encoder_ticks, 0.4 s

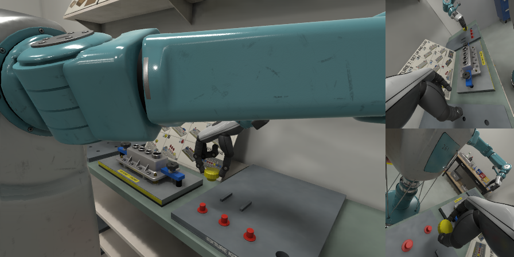R joints 119 72 -117 117 126 -62 -66, 372 -252 126, 0 0 -100, -14 99 0, 20, tips 15 21 124, 15 69 125, 7 44 63. L joints 121 64 -113 99 123 -57 -42, 492 272 174, 0 0 -100, -40 92 0, 30, tips 15 -16 124, 15 -78 125, 7 -44 74. Torso joints 294. Base. Camera -76 -456 355, 84 49 -25, 51 -86 4
3403,2868,715,3381,3485,1338,1298,20,15,21,124,15,69,125,7,44,63,3422,2781,760,3179,3450,1405,1570,30,15,-16,124,15,-78,125,7,-44,74,294,0,0,2048

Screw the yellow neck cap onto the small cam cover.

3353,2562,765,3220,3609,1254,1086,5,16,33,122,17,57,123,7,44,63,3423,2783,761,3180,3450,1404,1570,29,16,-16,124,15,-77,125,7,-44,74,293,0,0,2048
